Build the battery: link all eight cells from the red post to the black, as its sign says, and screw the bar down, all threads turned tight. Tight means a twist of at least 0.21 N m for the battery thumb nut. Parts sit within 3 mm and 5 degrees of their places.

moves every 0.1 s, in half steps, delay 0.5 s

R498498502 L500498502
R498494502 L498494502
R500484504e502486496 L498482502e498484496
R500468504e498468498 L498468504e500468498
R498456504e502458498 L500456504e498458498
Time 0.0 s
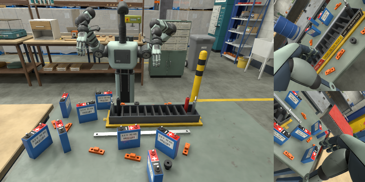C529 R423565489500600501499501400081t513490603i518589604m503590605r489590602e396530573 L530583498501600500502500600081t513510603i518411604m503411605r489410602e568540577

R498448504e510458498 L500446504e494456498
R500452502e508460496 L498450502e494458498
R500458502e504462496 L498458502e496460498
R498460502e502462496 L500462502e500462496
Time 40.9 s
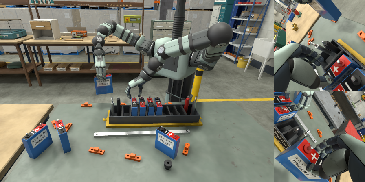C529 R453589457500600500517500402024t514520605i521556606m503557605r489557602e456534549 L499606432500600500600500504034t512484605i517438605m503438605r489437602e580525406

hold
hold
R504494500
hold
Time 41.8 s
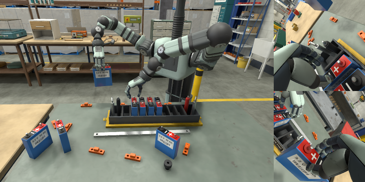C529 R453579457500600500517500402024t514520605i521556606m503557605r489557602e459528549 L499607431501600500600499504033t513483605i517438605m503438605r489437602e580525406

B502469548
B503464556
B503460562
B503456568
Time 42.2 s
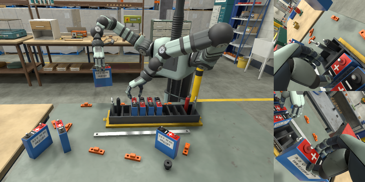C529 R453578455500600500521500402024t514520605i521556606m503557605r489557602e455528547 L500607431500600500600500508033t513483605i517438605m503438605r489437602e581525409

Rt503538482i495476490m501489495r501494499 B504454572
B505452575
B505450577
Ri490476489m501489496r500493498 B504449579
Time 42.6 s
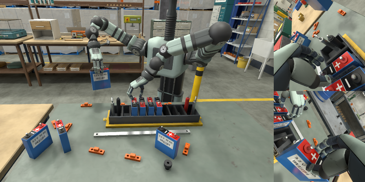C529 R452579446500600500535500406024t514520605i521556606m503557605r489557602e441528538 L501607429500600500597500523033t513483605i517438605m503438605r489437602e585525419

B504449579
Rt507539482i492477489 B505450578
Rt508539481i497479491m500490496 B505451576
B504453573
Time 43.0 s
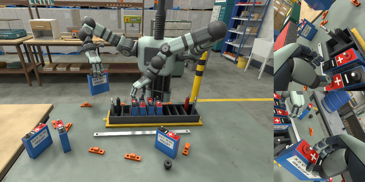C529 R452579433500600500555500416024t512519605i527554605m504557605r490558603e422528520 L505606428500600500590500543033t513483605i517438605m503438605r489437602e589525436

Ri500480492m500491497 B504455569
B503459564
B503463558
Rt501537482m500490496 B502467551
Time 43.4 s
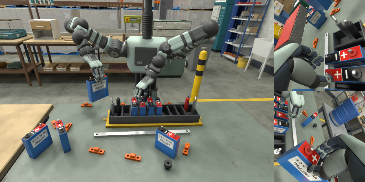C529 R456579419500600500574500432024t511519605i517555605m505556605r490556602e405528496 L508607426500600500577500564033t513483605i517438605m503438605r489437602e588525455

B501472543
R504494504 B501478535
B501484526
Rt500536483i503477492 B501489516
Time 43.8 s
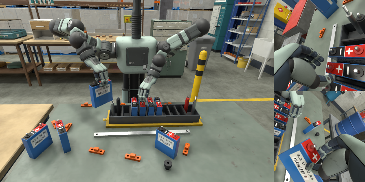C529 R462579408500600500586500450023t516521604i514558605m504556605r490553601e397528472 L512607426500600500561499579033t513483605i517438605m503438605r489437602e584525471

B500495507
hold
Rt499536482i503476491
hold
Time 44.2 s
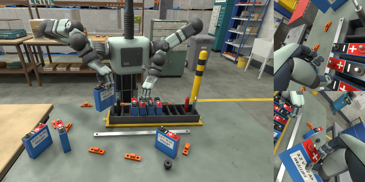C529 R468579401500600500592500462023t516521604i513558605m503556605r490553601e394528456 L514607426500600500550499587033t513483605i517438605m503438605r489437602e579525481

hold
hold
hold
hold
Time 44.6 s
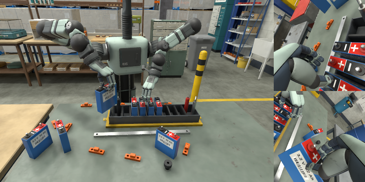C529 R469579400500600500594500465023t515521604i514558606m503556605r490553601e394528452 L515607426500600500547499588033t513483605i517438605m503438605r489437602e578525483

hold
R520490512500498500500 L520494506500494500500
R540486520502494500500t501536483m501488495 L544490510500488500500
R572482533502488500500 L580484513500480500500
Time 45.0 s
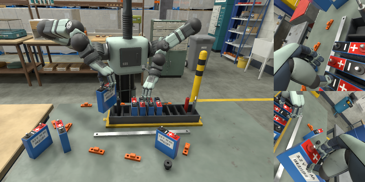C529 R469579400500600500594500465024t513521604i516558606m504557605r490555602e393528452 L515607426500600500547500588033t513483605i517438605m503438605r489437602e578525483

R600478543504484500500 L610478515498472500500
R616480549504482498500 L626480517498466500500
R618486551504482498500 L630484519500466500500e561518571
R614492549506482498500 L628490519500466500500
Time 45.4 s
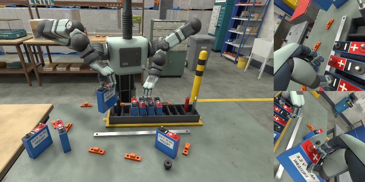C529 R471578401500600500594500465024t512521604i516558606m504557605r490555602e394528452 L516606426500600501546499589033t513483605i517438605m503438605r489437602e579524484

R614494549506482498500e592494469 L626496517500466500500
R614494549504482498500 L618498515500466500500
R614494549504482498500 L606498515500470498500
R612496549506482500500 L576498511500478498500
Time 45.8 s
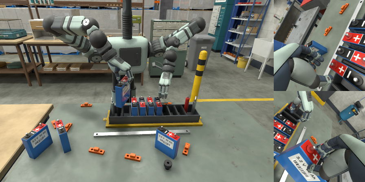C529 R491575409501600503597500476024t511521604i516557606m505557605r490556602e406522447 L538603429500600500527500596033t513483605i517438605m503438605r489437602e590524497

R606496547506482500500 L542498508500488498500
R584502535504486498500 L516498504500494498500
R556514526502490498500
R522544512
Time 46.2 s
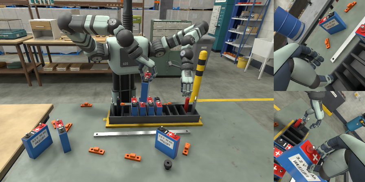C529 R517575420501600508600500490024t511521604i516557606m505557605r490556602e426520442 L566601432499600500501500600033t513483605i517438605m503438605r489437602e601530513

R502572504t504537483 L492496502
R496586500e510548470
R496584500
R496560502
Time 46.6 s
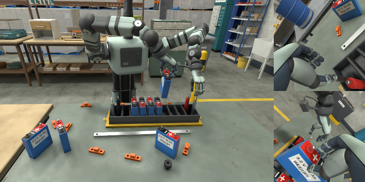C529 R541576430499599512600500503024t511521604i516557606m505557605r490556602e448520441 L578602434500600500490500599033t513483605i517438605m503438605r489437602e604533518

R496532504
R496508504
Rt505537483m499489495
hold
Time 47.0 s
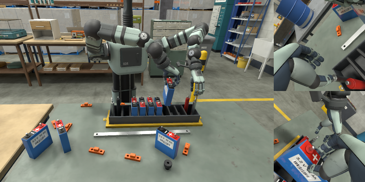C529 R544591431499599512600500505024t511520604i516557606m505557605r490556602e452528437 L578601434501600500490500599033t513483605i517438605m503438605r489437602e603532518

hold
hold
hold
R496494502 L494498502
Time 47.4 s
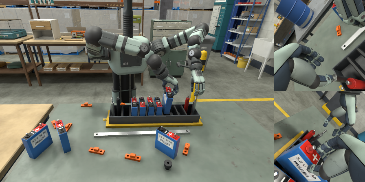C529 R544601431499599512600500505024t511520604i516557606m505557605r490556602e453532435 L578601434500600500490500599033t513483605i517438605m503438605r489437602e604533518

R492494502 L492498502
hold
hold
hold
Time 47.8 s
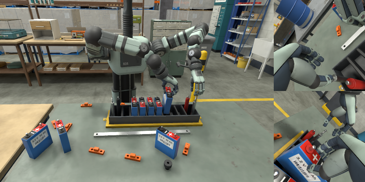C529 R544601431499599512600500505024t511520604i516557606m504557605r490556602e453532435 L578601434500600500490500599033t513483605i517438605m503438605r489437602e603533518

hold
R496494504500490494500
R492494504498482490500
R492500504498488494500t506537482m500489495r500496499
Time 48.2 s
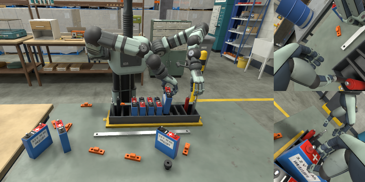C529 R544601431499599512600500505024t511520604i516557606m504557605r490556602e452532434 L577601433500600500490500599033t513483605i517438605m503438605r489437602e603532517

R496506502500496498500
R498508502
R498508498
R498508496496500500500
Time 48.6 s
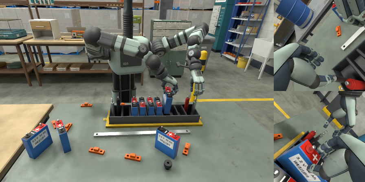C529 R544601431502599512599497510024t511520604i516557606m504557605r490556602e452533434 L577602434500600500490500599033t513483605i517438605m503438605r489437602e603532517

R496508496494500498500
R496510506490500498500
R494512514488500500500
R494520520488500500500
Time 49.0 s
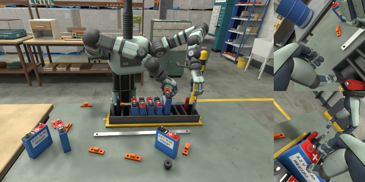C529 R543603431503599512599496514024t513520604i516557606m503556605r490555602e451534433 L577602433500600500490500599033t513483605i517438605m503438605r489437602e603532517

R496534522490500500500 L498498502
R498534514492500500500
R498532508
R496524504t504537482
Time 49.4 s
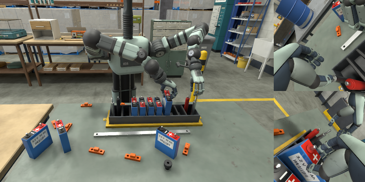C529 R543606431504600506599495514024t512520604i516557606m503556605r490555602e451535433 L577601433500600500490500599033t513483605i517438605m503438605r489437602e603532517

R496514504
hold
hold
R498494502
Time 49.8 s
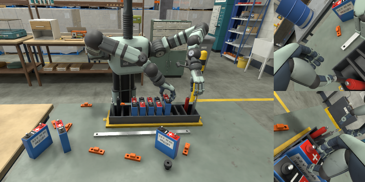C529 R543614434503600499599497515024t512520604i516557606m503556605r490555602e453536433 L577601433500600500490500599033t513483605i517438605m503438605r489437602e603532517

hold
R496498502t502529489i501483494m501492497r500497499
Rt501511498i500494499m500497499r500499500
Rt500499500i499500500m500501500r500501500
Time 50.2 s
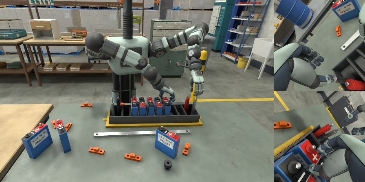C529 R543618434503600500599497514024t512520604i516557606m503556605r490555602e454538432 L577601433501600500490500599033t513483605i517438605m503438605r489437602e603532517

R498498502i499501500
Ri500501500m500501500r500501500
Rt500500499i500501500m500501500r500501500
R496496502t500498500i500503500m500503500r500503500 L494498500500502500500
R496482502t500495500i501505499m500505500r500505500 L486498488500506500500
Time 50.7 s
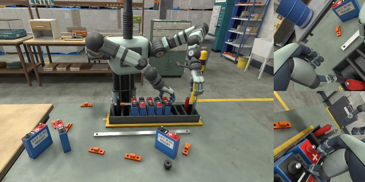C529 R543618434504600499599496514025t512520604i517557606m504557605r489556602e454538432 L577601433501600500490500599033t513483605i517438605m503438605r489437602e603532517

R494462500500502498500t501496500i501503499 L476498470500512500500
R486436496500506498500t501498500i501501500m500502500r500503500e478472508 L456496444500522500500
R474420490500514500500t500501500i501499500m500499500e464462512 L437496421500534500500
R444438480500532500500t500502500m500499500 L427498407500540500500
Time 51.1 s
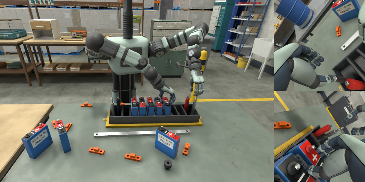C529 R543617434503600499599497514029t512518604i516560606m503559605r489557602e454538432 L577601433500600500490500599033t513483605i517438605m503438605r489437602e603532517

R418466467500550500500t500502500 L423498403498540500500
R400484459500562500500 L423500403498540500500e445514404
R392494457500566502500 L425504405498540500500e437524405
R390498455500568502500 L427512405498540500500e427532405
